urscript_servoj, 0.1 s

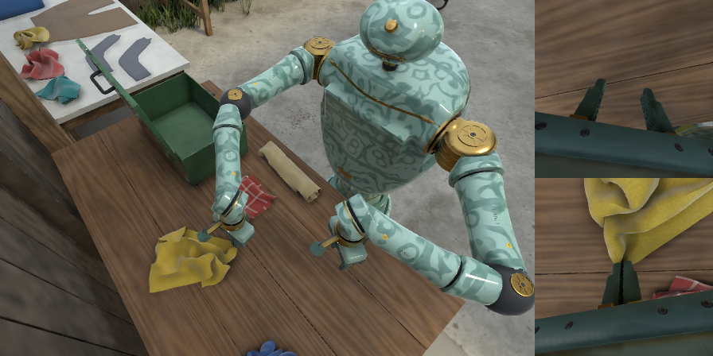R joints 99 6 -101 63 -117 92 19, 594 -23 53, 5 1 -100, 19 -98 0, 2. L joints 89 51 -76 125 128 -121 88, 418 205 118, -1 0 -100, -43 -90 0, 50. Torso joints 253. Base. Camera 737 328 863, -36 -47 -81, -78 62 -2
servoj([1.7301, 0.1080, -1.7573, 1.1013, -2.0344, 1.6056, 0.3276]) # right
rq_move(250) # right
servoj([1.5447, 0.8929, -1.3266, 2.1753, 2.2307, -2.1195, 1.5433]) # left
rq_move(139) # left
set_torso([0.253])
set_base([0.000, 0.000, 0.0000])

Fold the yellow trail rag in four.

servoj([1.7351, 0.0902, -1.7526, 1.2065, -2.0471, 1.6520, 0.5058]) # right
rq_move(255) # right
servoj([1.5117, 0.9192, -1.2827, 2.1252, 2.2202, -2.1366, 1.4167]) # left
